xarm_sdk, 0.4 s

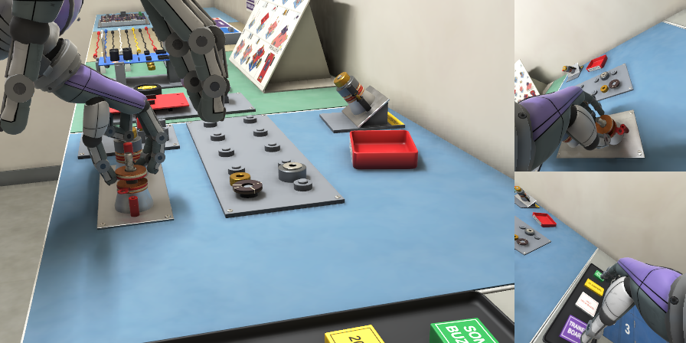R 450 -316 210, 0 0 -100, 100 0 0, 96, tips 15 -12 123, 21 106 124, 4 106 125, -13 107 122. L 451 40 45, 3 0 -100, -93 -37 -2, 32, tips 15 -26 125, 25 -78 123, 4 -68 125, -10 -43 56. Base. Camera 457 -708 302, 20 92 -34, 97 -22 -4
right.set_servo_cartesian([450.1, -315.7, 210.0, -180.0, 0.0, 90.0])
right.set_gripper_position(850)
right.move_thumb(14.9, -12.0, 123.1)
right.move_index(21.1, 105.6, 124.2)
right.move_middle(3.9, 106.3, 125.3)
right.move_ring(-12.5, 106.7, 121.6)
left.set_servo_cartesian([451.2, 40.2, 45.2, -178.7, -0.8, -68.3])
left.set_gripper_position(282)
left.move_thumb(15.3, -26.2, 124.7)
left.move_index(24.6, -77.9, 123.2)
left.move_middle(3.7, -68.2, 124.8)
left.move_ring(-10.0, -42.9, 55.8)
base.move(0.0, 0.0, 0.0)

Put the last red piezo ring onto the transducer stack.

left.set_servo_cartesian([451.1, 39.9, 43.8, -177.3, -0.5, -68.5])
left.set_gripper_position(256)
left.move_thumb(15.5, -28.9, 124.1)
left.move_index(24.7, -78.1, 123.2)
left.move_middle(3.7, -66.2, 124.8)
left.move_ring(-10.0, -42.9, 55.7)
base.move(0.1, 0.0, 0.0)
